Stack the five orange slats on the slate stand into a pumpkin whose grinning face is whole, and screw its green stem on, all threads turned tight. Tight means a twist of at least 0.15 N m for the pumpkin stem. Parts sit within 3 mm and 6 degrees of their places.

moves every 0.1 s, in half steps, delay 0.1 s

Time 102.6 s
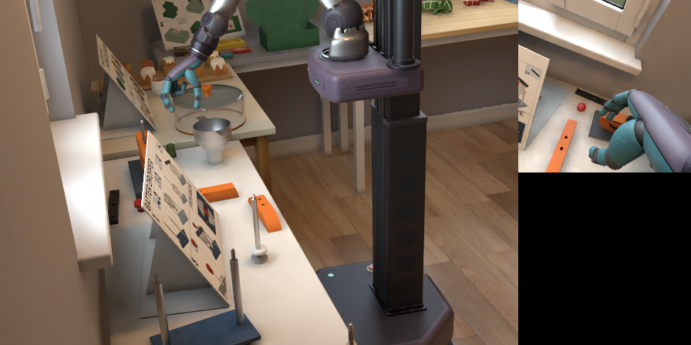C525 R436663715506596471401503489052t515513624i524580626m506580625r490540566l479539560e506544765

R501526502e511532486
Re510514489
R503502501
hold
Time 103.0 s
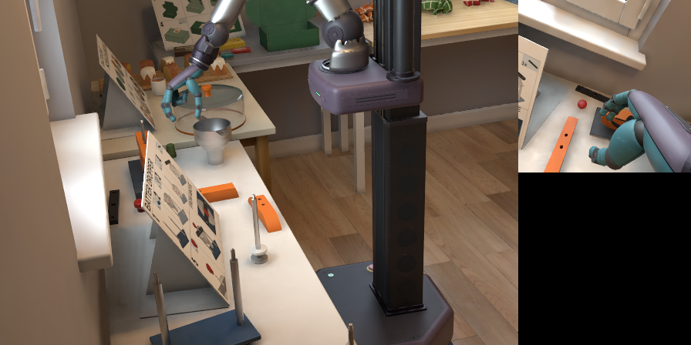C525 R436668715506596471401503489052t515513624i524580626m506580625r490540566l479539560e508550763

hold
hold
hold
R502490499500494500500
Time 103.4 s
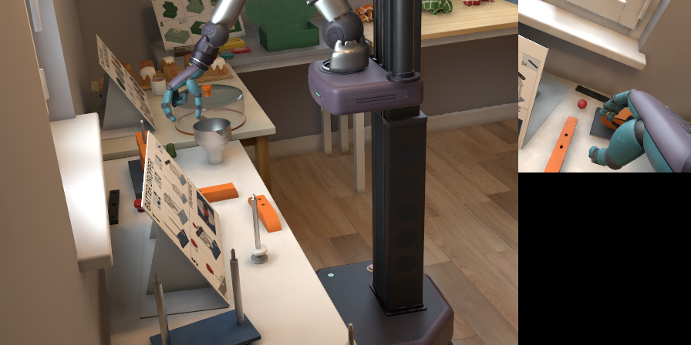C525 R436668715506596471401503489052t515513624i524580626m506580625r490540566l479539560e508550763

R501476497501488502500
R502454495501478502500
R502438490500468500500
R500426482500454500500
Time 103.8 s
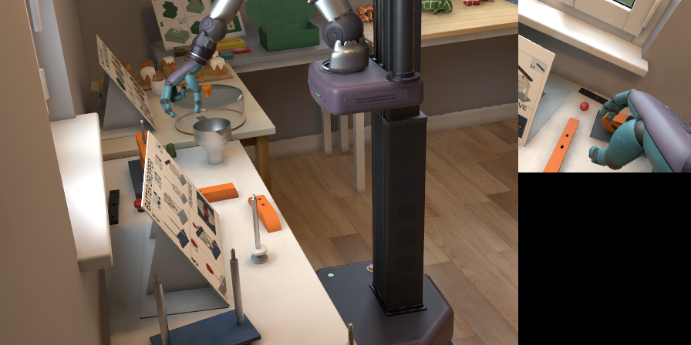C525 R436663714508596472402503480052t515513624i524580626m506580625r490540566l479539560e510549763

R499426474500442500500
R500442462498432501500
R502466453498426501500
R502506448498422501500
